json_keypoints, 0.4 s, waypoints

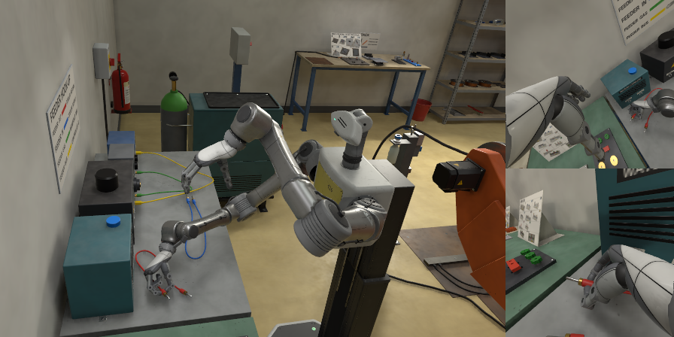R 708 56 902, -22 65 -73, 93 37 5, 2, tips 17 37 122, 19 63 124, 7 47 73, -11 44 65. L 579 143 1406, 0 0 -100, -100 0 0, 104, tips 9 10 133, 25 -112 135, 6 -113 135, -11 -113 131. Base. Camera 740 1125 2019, -25 -84 -48, -97 23 9
{"right": {"points": [734.5, -21.2, 990.1, 698.2, 52.3, 901.8, 718.2, 60.4, 902.9], "thumb": [17.4, 36.8, 122.2], "index": [18.6, 62.6, 124.1], "middle": [7.4, 46.7, 72.8], "ring": [-11.0, 43.9, 64.7]}, "left": {"points": [579.1, 143.1, 1525.9, 517.0, 143.1, 1406.0, 640.7, 143.2, 1405.8], "thumb": [8.8, 10.0, 133.1], "index": [24.9, -112.5, 134.8], "middle": [6.5, -112.6, 135.3], "ring": [-11.3, -113.2, 131.3]}, "base": [0.0, 0.0, 0.000]}

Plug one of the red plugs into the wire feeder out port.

{"right": {"points": [734.9, -21.2, 996.3, 698.9, 52.7, 908.2, 717.4, 60.2, 909.2], "thumb": [18.4, 49.8, 117.3], "index": [20.6, 50.7, 118.1], "middle": [7.4, 47.7, 67.9], "ring": [-11.1, 45.4, 60.7]}, "left": {"points": [579.2, 143.3, 1525.8, 517.1, 143.2, 1406.0, 640.8, 143.2, 1405.7]}, "base": [-0.1, 0.0, 0.000]}
